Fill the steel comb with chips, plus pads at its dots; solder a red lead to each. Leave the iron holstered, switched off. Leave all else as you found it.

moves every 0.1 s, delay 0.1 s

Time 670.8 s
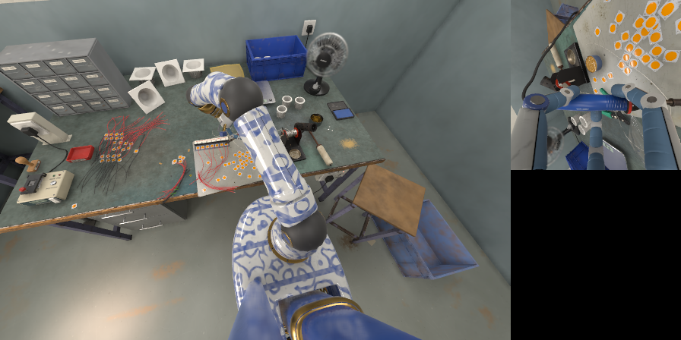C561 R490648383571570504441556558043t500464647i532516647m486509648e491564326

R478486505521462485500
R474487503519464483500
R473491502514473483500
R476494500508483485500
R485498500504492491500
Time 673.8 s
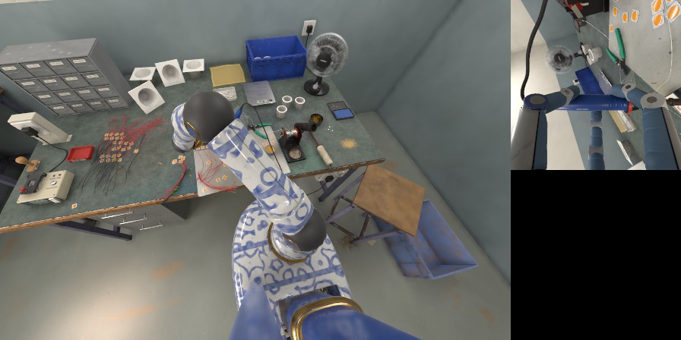C561 R475642387564533570430563534043t500464647i532516647m486509648e477560310

hold
hold
hold
hold
R500500499
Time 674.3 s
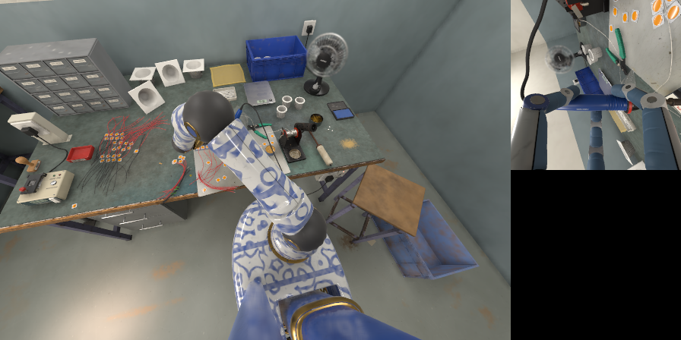C561 R475642387564533570430563534043t500464647i532516647m486509648e477560310

hold
R500500499
hold
R500501500
hold
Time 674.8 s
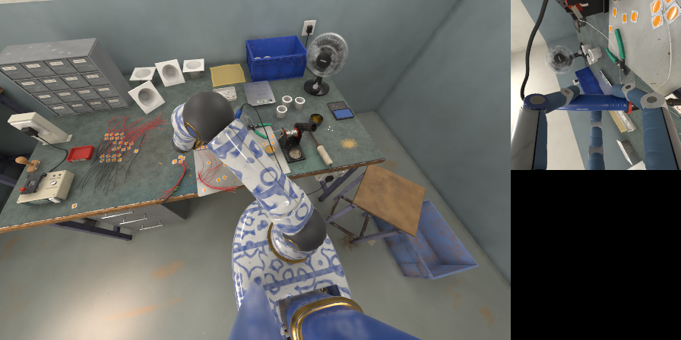C561 R475642387564533570430563534043t500464647i532516647m486508648e477560310

R500500500
hold
hold
hold
hold
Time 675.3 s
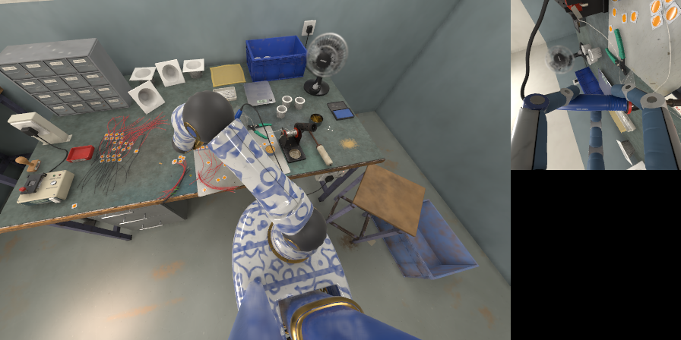C561 R475642387564533570430563534043t500464647i532516647m486508648e477560310

R501500500
R502500500
R502500501
R502500501
hold
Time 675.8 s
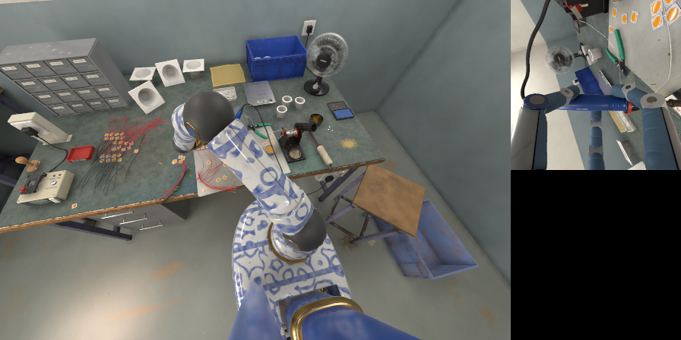C561 R476642387563533570430563534043t500464647i532516647m486508648e477560310

hold
hold
hold
hold
hold
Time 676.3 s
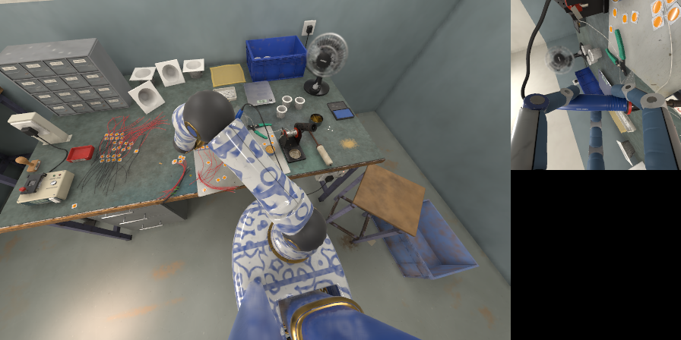C561 R476642387563533570430563534043t500464647i532516647m486508648e477560310

hold
hold
hold
hold
hold
